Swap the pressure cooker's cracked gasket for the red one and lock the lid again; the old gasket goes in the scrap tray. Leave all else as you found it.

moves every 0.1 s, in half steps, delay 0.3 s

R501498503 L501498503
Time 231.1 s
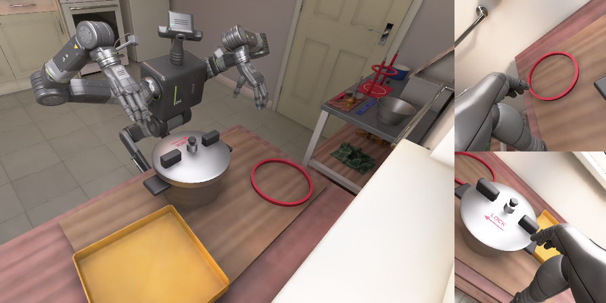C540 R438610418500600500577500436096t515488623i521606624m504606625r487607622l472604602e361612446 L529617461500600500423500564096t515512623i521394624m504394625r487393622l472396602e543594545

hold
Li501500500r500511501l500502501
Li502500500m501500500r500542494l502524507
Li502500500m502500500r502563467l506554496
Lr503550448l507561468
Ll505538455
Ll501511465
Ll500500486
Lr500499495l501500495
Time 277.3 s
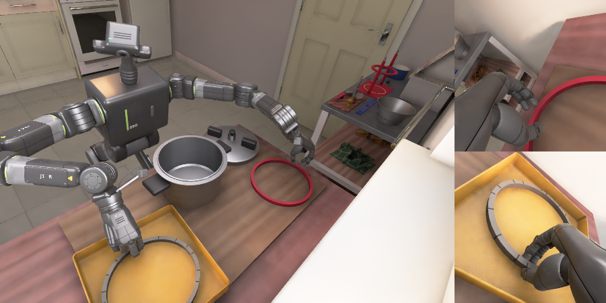C540 R450673343500600500562500422009t514537625i523559625m506561625r490543556l478542551e354623368 L585663433500600500401500485026t515474624i523433625m506432625r490460566l479461560e532632502

Rt501495500m500500501r500498507l501498506
Rl500499503
Rr500500504l500500503
Ri501500500r500500502l500500502
Rr500500502
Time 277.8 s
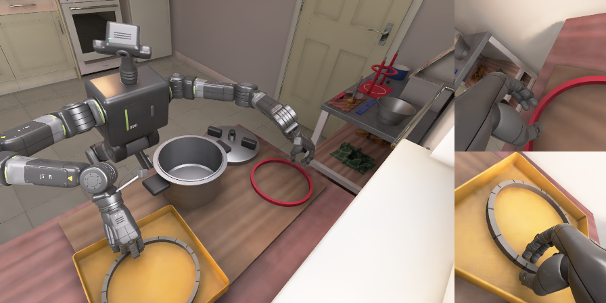C540 R450673343500600500562500422019t514530624i523564625m506565625r490541560l478541554e354623368 L585663433500600500401500485026t515474624i523433625m506432625r490460566l479461560e532632502

hold
Rr500500502l501500501
hold
hold
R501498503l500499501
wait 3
R501476503e505482503 L499494502
R501450503e507476504 L500492500
R507416507500496500500e511470505 L502486501
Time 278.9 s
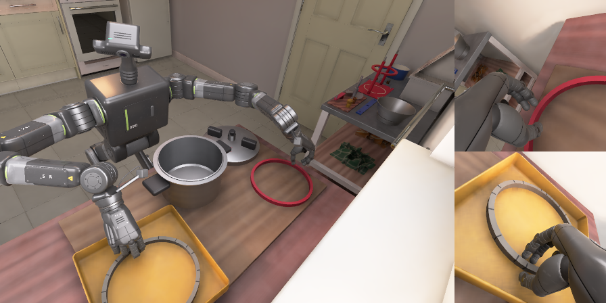C540 R450673343500600500562500422020t515529624i524564625m506564625r490541566l478539560e355623368 L585663433500600500401500485026t515474624i523433625m506432625r490460566l479461560e532632502

R513398513500492500500t500497500i500503500m500503500e516466505 L503484499
R523386523500486500500e524458506 L503480499
R532384528500482500500e534456506 L503480499
R542390535500478500500e543454507 L504478498
R550394540500476500500e551450510 L505474496
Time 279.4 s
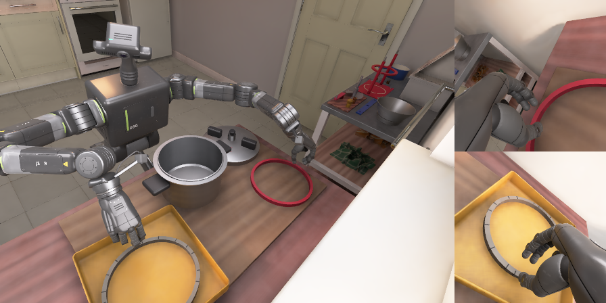C540 R452657344500600500565500424023t515528624i524565625m506565625r490541566l478539560e356618369 L586661433500600500401500485026t515474624i523433625m506432625r490460566l479461560e532631502

R563414553500474500500 L505472496
R577436565500472500500 L505470496
R589464573500474500500 L506468494
R597484575500474500500e584478510 L508468491
R597496578500476500500e587480514 L511468490
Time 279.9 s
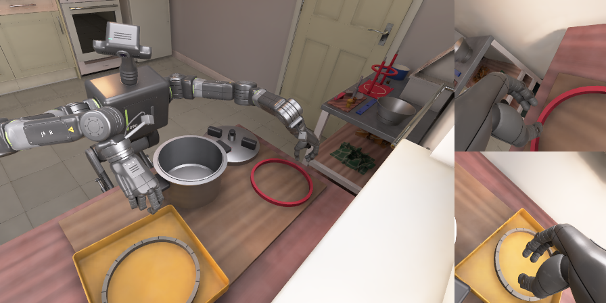C540 R463633354500600500578500438026t514526624i524567625m506567626r490541566l478539560e366607371 L587656432500600500401500485026t515474624i523433625m506432625r490460566l479461560e530628499

R595498577498476499500e587484517 L513472487
R594496579498476499500e589488520 L515482484
R595498577501476498500e589492525 L518498480
R597500578501476498500 L517512482
R597498575501476498500 L514522485
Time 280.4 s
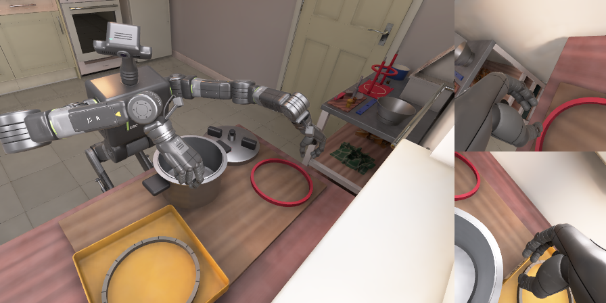C540 R486630372499600499590500455026t514526624i524567625m506567626r490541566l478539560e386601374 L590649429499600500401499485026t515474624i523433625m506432625r490460566l479461560e527623493

R595496577498476499500 L511526490
R595498577498478499500 L507528493
R594502579500476500500e597510556 L503528495
R592508575501476498500e590514559 L503526495
R585530570501474498500 L502522494
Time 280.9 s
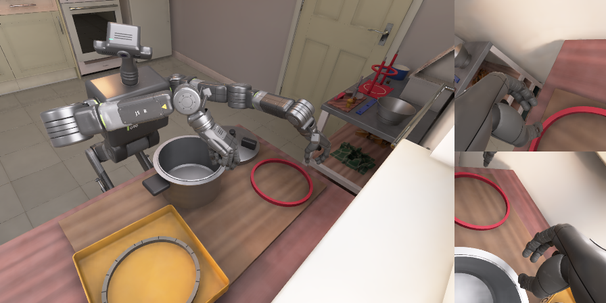C540 R510630390499600499597500474026t514526624i524567625m506567626r490541566l478539560e408600382 L594654425499600500401499485026t515474624i523433625m506432625r490460566l479461560e523624483

R575556561499474497500 L501520496
R559584548499474497500 L499520497
R545600537499474497500 L499516497
R535608527500476500500e536562507 L498512499
R531602525500478500500 L497508498
